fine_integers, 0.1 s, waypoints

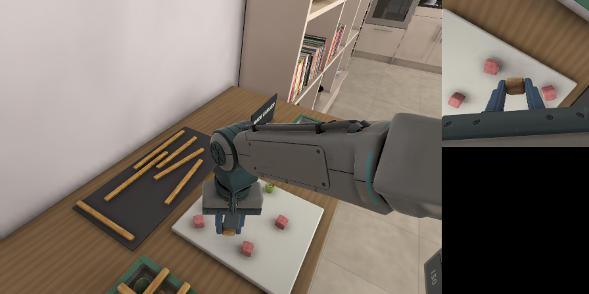R 585 88 65, 0 -1 -100, 86 51 0, 30. Base. Camera 458 387 537, 37 -70 -62, -87 -49 4
58533,8763,6482,15547,27269,-75,3012,0,0,0

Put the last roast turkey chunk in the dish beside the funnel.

56529,1047,8122,13578,28298,-47,2835,2,0,-3
